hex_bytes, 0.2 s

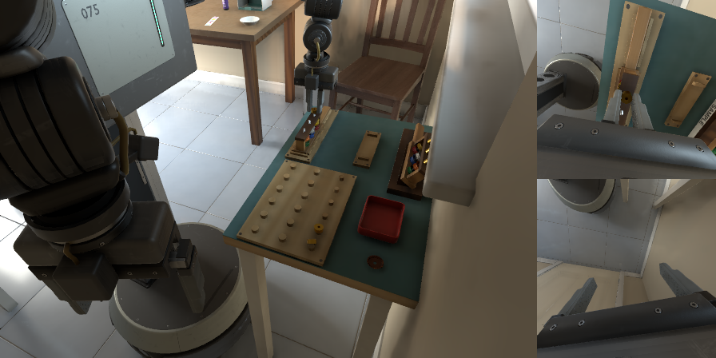R -149 316 178, 0 100 0, 100 0 -1, 110. L 108 506 875, 0 100 0, 91 0 -41, 19. Camera 588, -3 66 75, 100 5 0

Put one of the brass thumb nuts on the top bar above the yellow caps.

8008008008008008000008037FC810800800800FF4
